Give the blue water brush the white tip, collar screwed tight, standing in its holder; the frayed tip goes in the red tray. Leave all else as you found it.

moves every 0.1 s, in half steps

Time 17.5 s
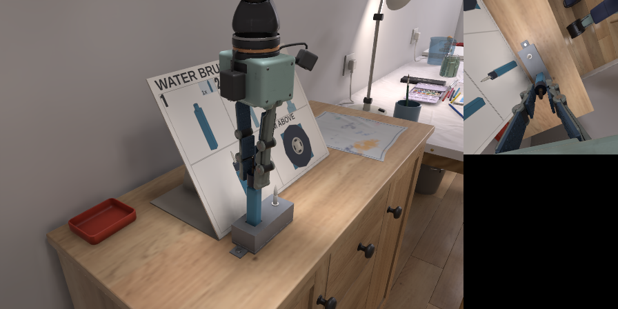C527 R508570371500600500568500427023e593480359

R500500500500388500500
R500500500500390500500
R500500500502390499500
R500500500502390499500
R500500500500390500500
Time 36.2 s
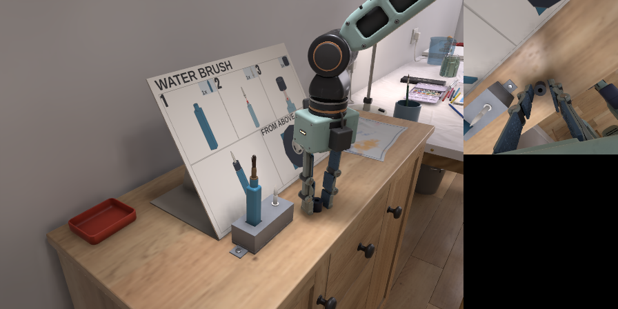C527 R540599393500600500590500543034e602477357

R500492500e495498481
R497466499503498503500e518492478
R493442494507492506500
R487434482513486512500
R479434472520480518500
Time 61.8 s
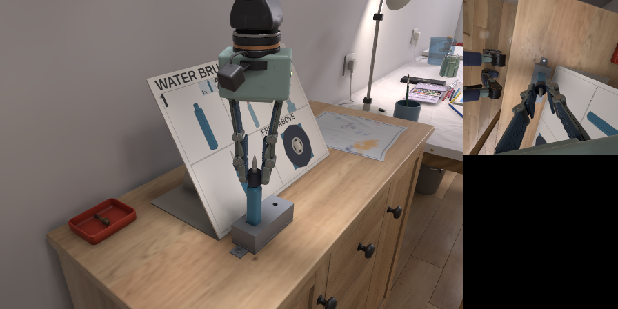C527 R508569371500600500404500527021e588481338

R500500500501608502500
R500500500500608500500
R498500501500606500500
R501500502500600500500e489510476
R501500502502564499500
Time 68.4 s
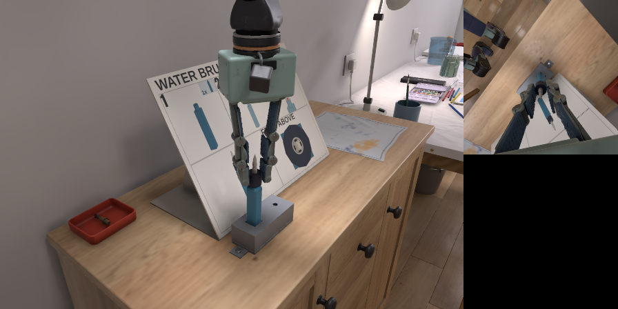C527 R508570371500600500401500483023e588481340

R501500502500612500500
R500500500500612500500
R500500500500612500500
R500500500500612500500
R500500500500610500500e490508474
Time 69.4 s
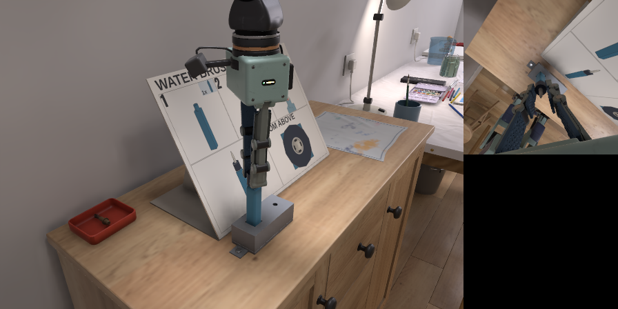C527 R508570371500600500470500596023e585483332

R500500500500500500509
hold
hold
R500500500500492500500
R500500500500452500500
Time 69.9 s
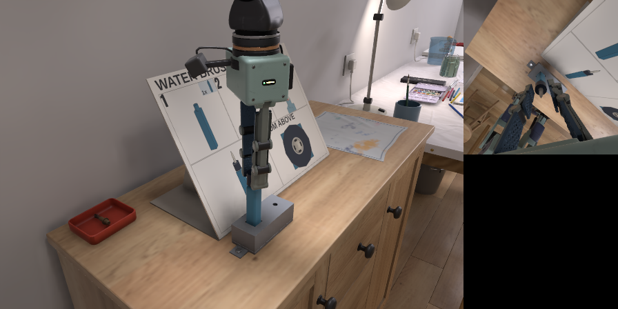C527 R508570371500600500468500595032e585483333

R500500500502412499500
R501500502502394499500
R500500500500390500500
R500500500500390500500
R500500500500388500500
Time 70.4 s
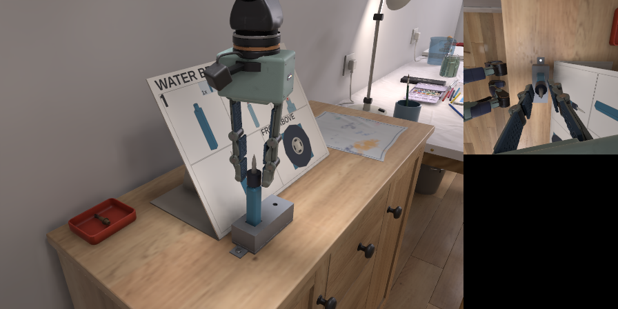C527 R508570371500600500405500531032e588482338

R500500500500388500500
R500500500500388500500
R500500500501388497500e502498510
R500500500501388497500
R500500500500388500500
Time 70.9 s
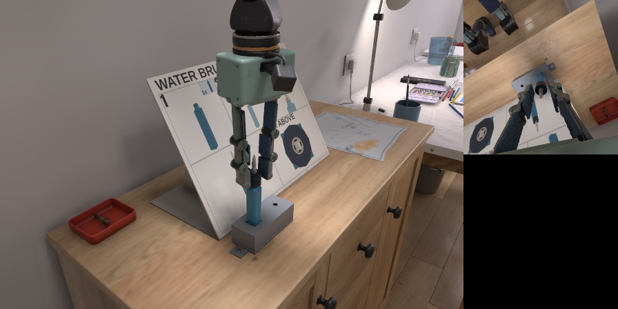C527 R508570371500600500426500433032e589481342

R500500500500388500500
R500500500502388499500
R499500498502388499500
R500500500500388500500
R500500500499390498500
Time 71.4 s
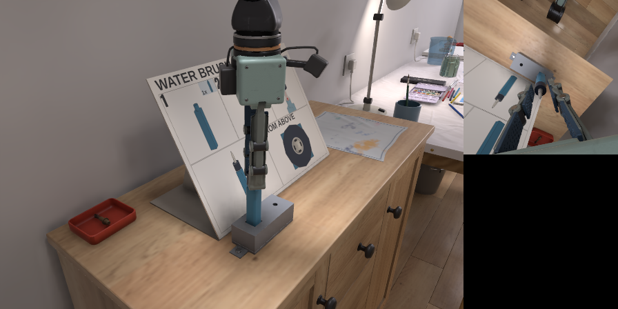C527 R508570371500600500522500402032e591480346

R500500500501390497500e500502506
R500500500502392499500
R499500498500390500500
R501500502500390500500
R500500500500390500500
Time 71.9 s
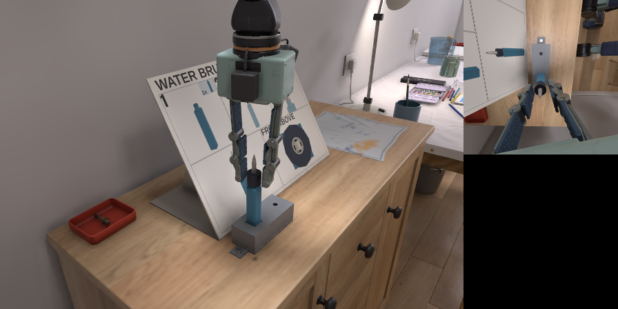C527 R508570371500600500595500468032e592480349

R500500500502388499500
R500500500502388499500
R500500500500396500500
R500500500500434500500
hold
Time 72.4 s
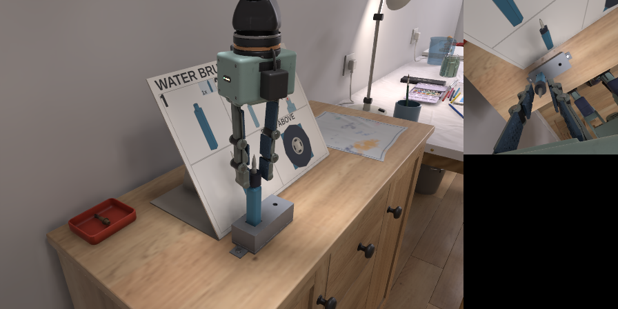C527 R508570371500600500583500555032e592480353

hold
hold
R500500500500500500468
hold
hold
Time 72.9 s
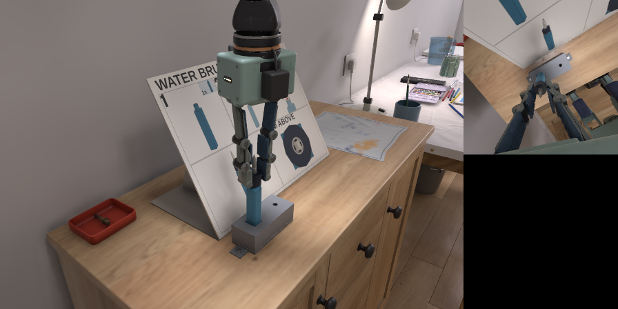C527 R508570371500600500582500557023e593480353

hold
R500500500500508500500
R500500500500546500500
R500500500500588500500e494500485
R500500500498608501500
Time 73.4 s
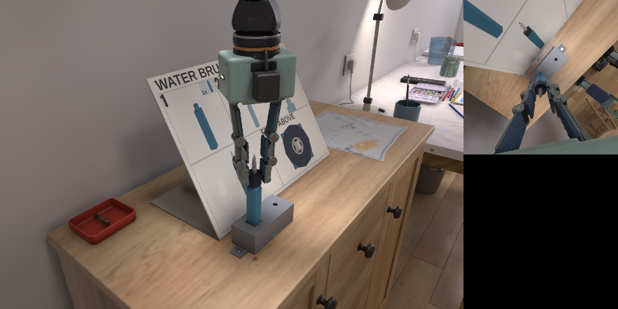C527 R508570371500600500599500515022e592480351

R500500500498612501500
R500500500500610500500
R500500500500610500500
R500500500500610500500
R501500502498610501500
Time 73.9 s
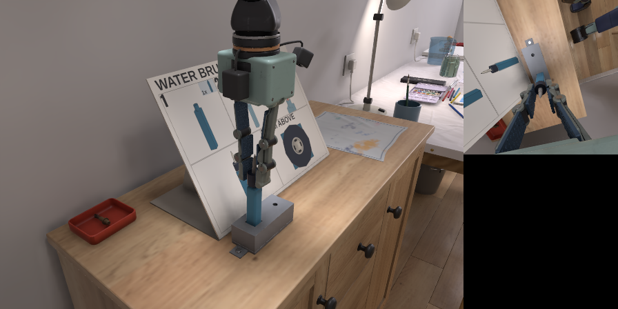C527 R508570371500600500563500423022e591480348

R500500500498612501500
R500500500500610500500e495502481
R500500500500610500500
R500500500500612500500
R500500500501610502500
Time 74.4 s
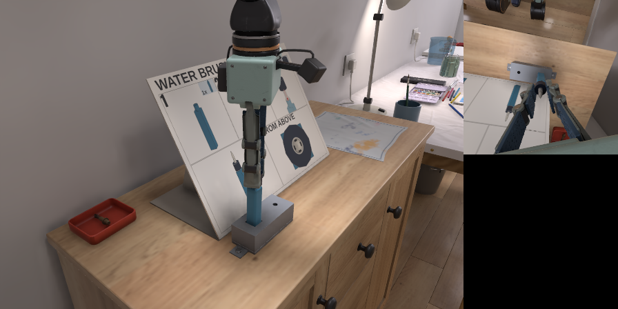C527 R508570371500600500465500406022e590481344

R500500500501612502500
R500500500500610500500
R501500502498612501500
R500500500501610502500
R500500500501612502500e494504479
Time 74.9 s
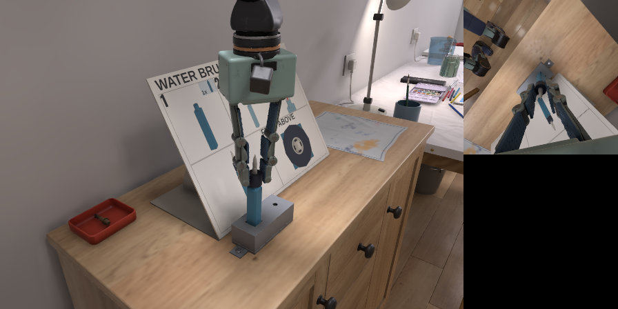C527 R508570371500600500402500483022e589481341

R500500500500612500500
R500500500500612500500
R500500500501612502500
R500500500501610502500
R500500500500610500500
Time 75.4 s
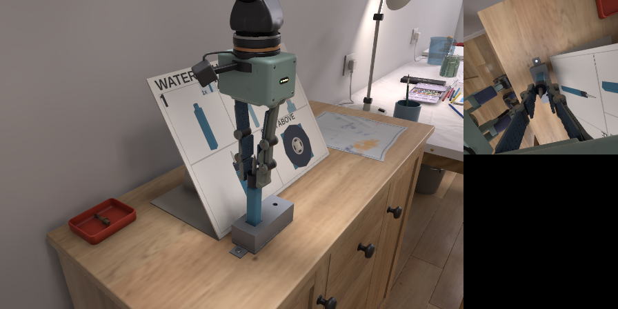C527 R508570371500600500436500577022e587482336

R500500500500604500500e491506476
R500500500501564502500
hold
hold
R501500502500500500500
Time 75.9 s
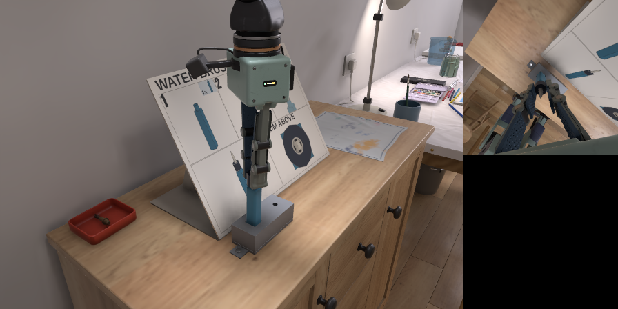C527 R508570371500600500470500595022e586483333

R501500502500500500510
R500500500502500499509
hold
R499500498500500500500
R500500500500492500500
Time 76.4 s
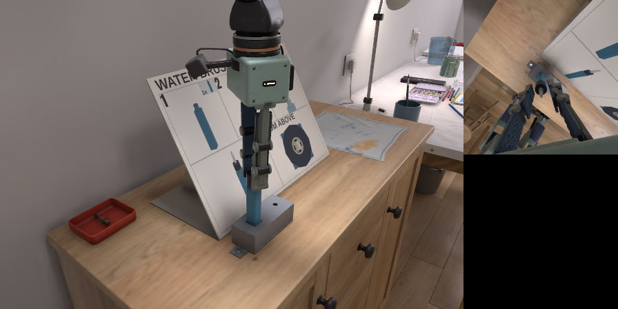C527 R508570371500600500470500595032e586483333

R500500500500454500500
R500500500500412500500
R501500502500394500500
R500500500502388499500
R500500500502390499500
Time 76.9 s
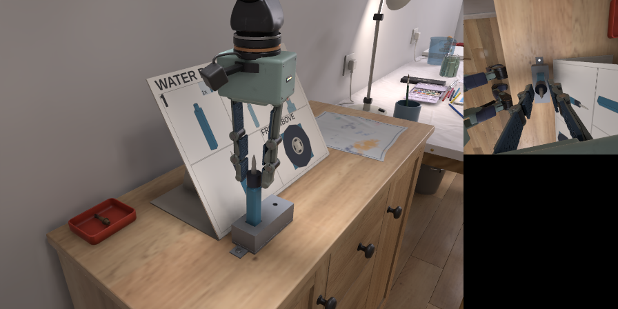C527 R508570371500600500408500539032e588482337

R500500500499390498500
R500500500499390498500
R500500500500390500500e504498511
R500500500500388500500
R499500498500388500500
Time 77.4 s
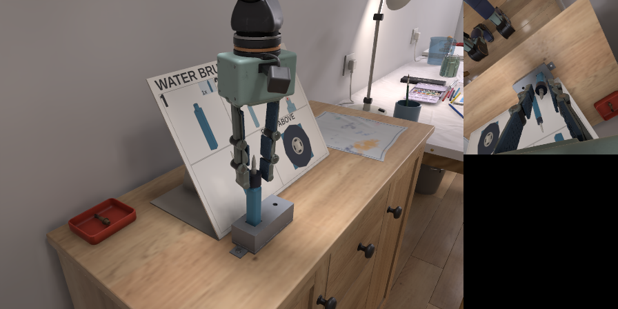C527 R508570371500600500419500441032e589481341

R500500500502390499500
R500500500502388499500
R500500500501388497500
R500500500499390498500
R500500500500390500500
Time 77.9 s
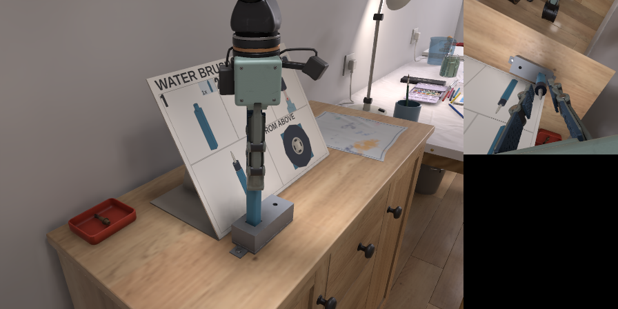C527 R508570371500600500511500401032e590480346

R500500500500388500500
R500500500502390499500
R498500501502390499500
R500500500500388500500e500500506
R500500500499390498500
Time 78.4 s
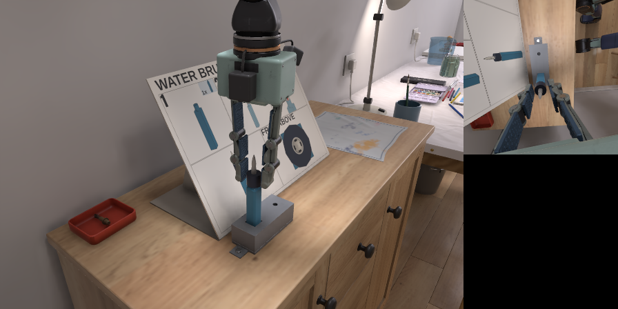C527 R508570371500600500591500460032e591480349

R499500498502390499500
R500500500502390499500
R500500500500390500500
R500502500500396500500
R500500500500436500500
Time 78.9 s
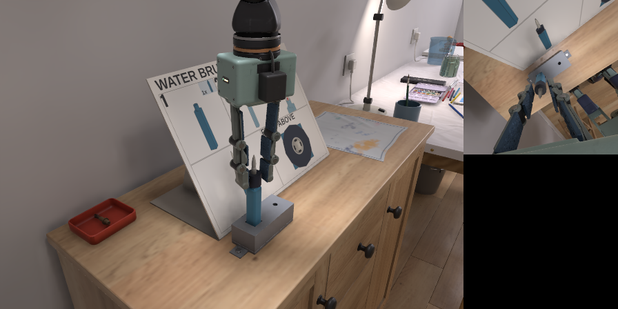C527 R508570371500600500585500553032e592480352

R500500500500476500500
hold
R500500500
R500500500500502500468
hold
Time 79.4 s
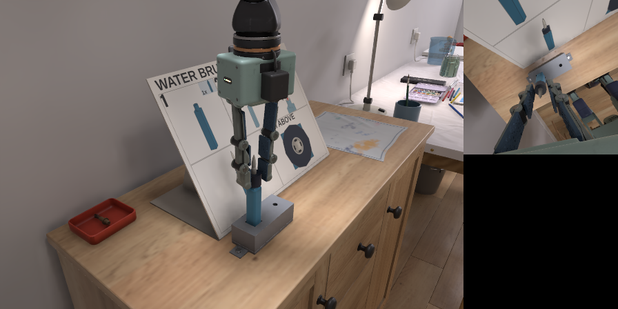C527 R508570371500600500583500556024e592480352

R500500500
hold
R500500500500506500500
R500500500500544500500
R500500500500586500500
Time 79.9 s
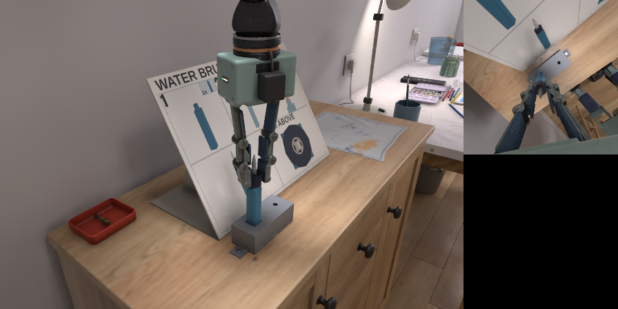C527 R508570371500600500593500536022e592480352

R500500500500606500500
R500500500500608500500
R500500500498608501500
R500500500498610501500e496500482
R500500500500608500500
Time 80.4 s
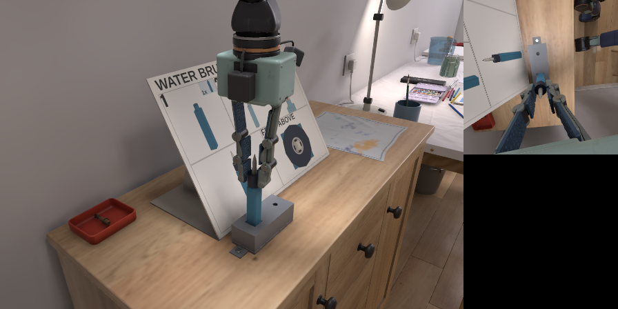C527 R508570371500600500580500440022e591480349

R500500500500606500500
R500500500500610500500
R500500500501610502500
R500500500501610502500
R501500502498610501500
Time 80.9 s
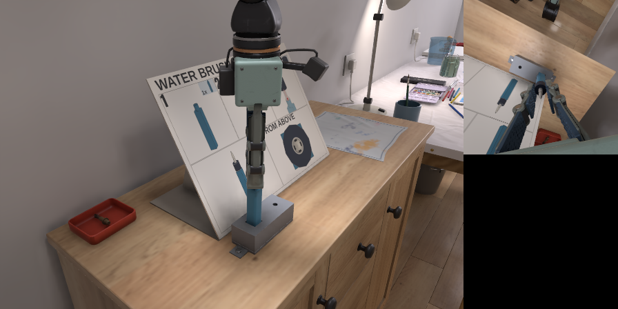C527 R508570371500600500490500400021e590480345

R501500502498608501500
R500500500500608500500
R500500500501608502500e494502479
R500500500500608500500
R500500500500610500500
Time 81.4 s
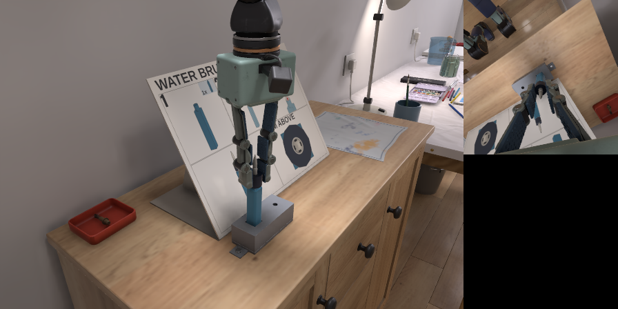C527 R508570371500600500411500455021e589481341

R500500500500604500500
R500500500501584502500
R500500500501564502500
R500500500500554500500
R500500500500550500500
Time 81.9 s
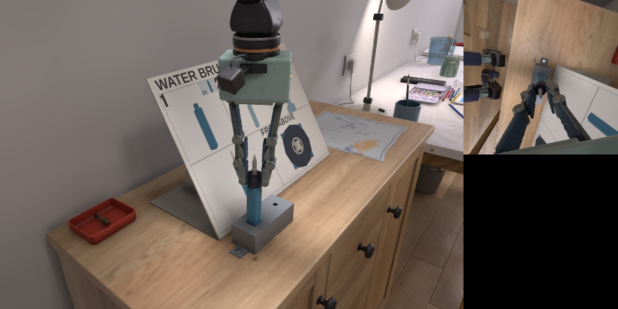C527 R508570371500600499402500522021e588482339

R500500500502550499500
R500500500502552499500
R500500500500552500500
R500500500501550502500
R500500500501538502500
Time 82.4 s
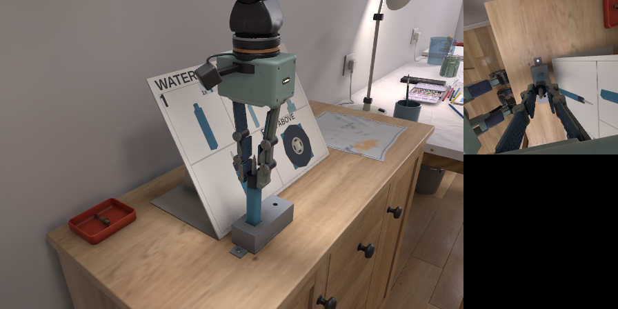C527 R508570371500600500422500562021e587482337

R500500500500484500500
hold
hold
hold
hold
R500500500500500500522
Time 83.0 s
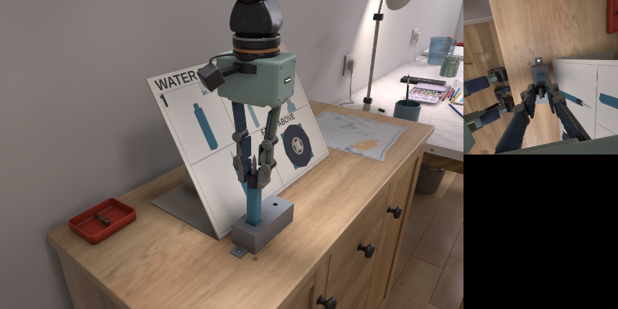C527 R508570371500600500416500554021e587482337

hold
hold
hold
hold
hold
hold
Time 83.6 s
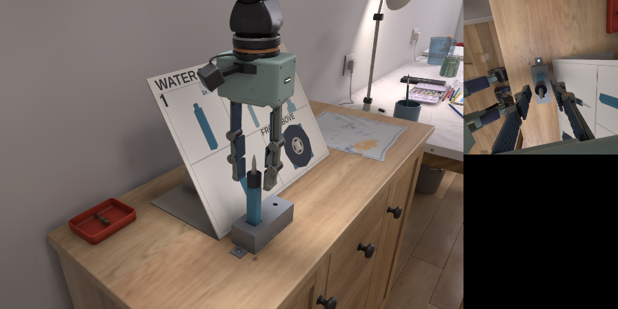C527 R508570371500600500416500554044e587482337

Re502498510
hold
R500496500e506496517
R499476498
R501448502
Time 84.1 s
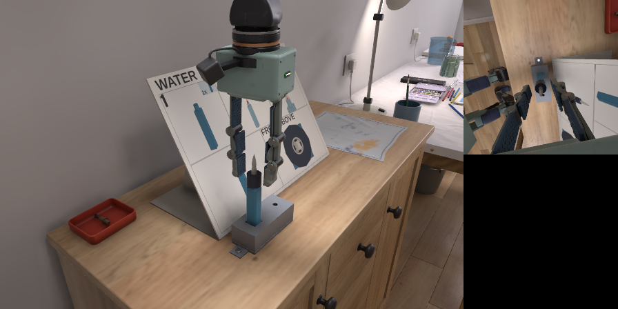C527 R508567371500600500416500554044e589481340

R502432499501500508500
R506430498504500516500
R518434496507500523500
R525440493508500531500
R531446492507500536500
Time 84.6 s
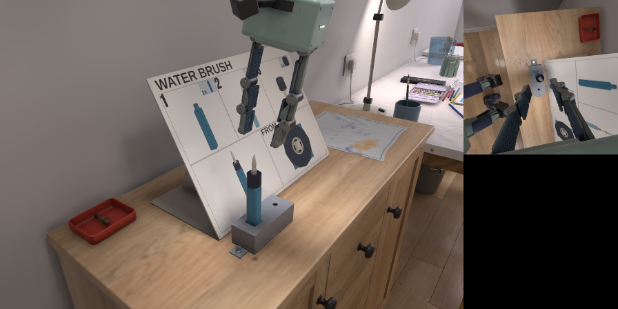C527 R512549370479598505418480554044e607474342

R535448491507500536500
R534450489508500533500
R534452489508500533500
R535456491508498531500
R533462492508498527500
